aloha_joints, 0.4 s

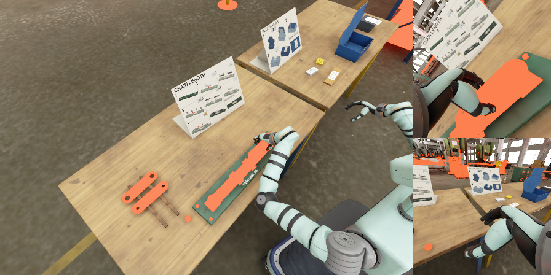R joints 16 62 26 130 91 -101 109, 468 -354 1050, 37 53 -76, 82 -57 0, 67, tips 12 -1 104, 18 79 105, 3 79 105. L joints 68 22 -37 89 67 -129 109, 599 63 932, -1 1 -100, -97 -25 1, 42, tips 11 -12 104, 18 -66 105, 3 -67 105. Torso joints 210. Base. Camera 193 657 1916, 49 -31 -81, -54 -84 0
[1.192, 0.380, -0.646, 1.550, 1.173, -2.252, 1.900, 0.52, 0.011, -0.012, 0.104, 0.018, -0.066, 0.105, 0.003, -0.067, 0.105, 0.275, 1.074, 0.447, 2.270, 1.594, -1.768, 1.906, 0.83, 0.012, -0.001, 0.104, 0.018, 0.079, 0.105, 0.003, 0.079, 0.105, 0.210, 0.000, 0.000, 0.000]

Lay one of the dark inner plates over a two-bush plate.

[1.181, 0.380, -0.653, 1.552, 1.158, -2.236, 1.895, 0.34, 0.014, -0.041, 0.096, 0.017, -0.047, 0.101, 0.003, -0.056, 0.103, 0.274, 1.074, 0.449, 2.272, 1.595, -1.768, 1.906, 0.84, 0.012, -0.001, 0.104, 0.018, 0.079, 0.105, 0.004, 0.079, 0.105, 0.210, 0.000, 0.000, 0.000]
